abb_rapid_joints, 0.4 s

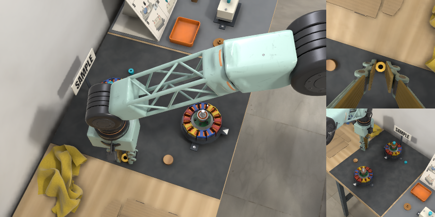R joints -19 69 52 0 59 -81, 1025 336 27, 0 0 -100, 98 17 0, 25. Torso joints 165. Camera 731 649 1131, 19 -41 -89, -94 -33 -5
MoveAbsJ [-18.6,68.6,52.0,0.2,59.2,-81.5], vmax, fine, tool0;
g_MoveTo 24.9;
Set_torso [165.1];

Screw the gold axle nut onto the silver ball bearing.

MoveAbsJ [-18.0,63.2,58.6,0.1,58.1,-89.9], vmax, fine, tool0;
g_MoveTo 16.9;
